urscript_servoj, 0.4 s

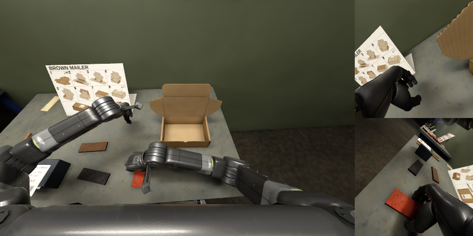R joints 31 3 -76 106 31 -71 1, 215 179 14, 0 0 -100, 10 99 0, 62, tips 15 8 124, 21 85 125, 4 86 125, -13 86 122, -28 88 109. L joints 43 55 -53 121 31 -85 68, 449 253 111, 0 0 -100, -97 -23 0, 29, tips 15 -25 124, 21 -69 126, 4 -69 125, -12 -69 122, -27 -72 110. Torso joints 315. Base. Head 0 52. Camera 78 2 617, 59 0 -80, 0 -100 0
servoj([0.5426, 0.0458, -1.3317, 1.8455, 0.5364, -1.2378, 0.0113]) # right
rq_move(91) # right
set_thumb([0.015, 0.008, 0.124]) # right
set_index([0.021, 0.085, 0.125]) # right
set_middle([0.004, 0.086, 0.125]) # right
set_ring([-0.013, 0.086, 0.122]) # right
set_little([-0.028, 0.088, 0.109]) # right
servoj([0.7563, 0.9531, -0.9332, 2.1163, 0.5376, -1.4817, 1.1874]) # left
rq_move(177) # left
set_thumb([0.015, -0.025, 0.124]) # left
set_index([0.021, -0.069, 0.126]) # left
set_middle([0.004, -0.069, 0.125]) # left
set_ring([-0.012, -0.069, 0.122]) # left
set_little([-0.027, -0.072, 0.110]) # left
set_torso([0.315])
set_base([0.000, 0.000, 0.0000])
set_head([0.0003, 0.9078])

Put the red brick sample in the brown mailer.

servoj([0.5427, 0.0445, -1.3331, 1.8416, 0.5356, -1.2404, 0.0116]) # right
rq_move(135) # right
set_thumb([0.016, 0.015, 0.124]) # right
set_index([0.021, 0.078, 0.125]) # right
set_middle([0.004, 0.079, 0.125]) # right
set_ring([-0.013, 0.078, 0.122]) # right
set_little([-0.028, 0.080, 0.109]) # right
set_thumb([0.015, -0.024, 0.125]) # left
set_index([0.021, -0.070, 0.125]) # left
set_base([0.000, 0.000, 0.0001])
set_head([-0.0025, 0.9065])
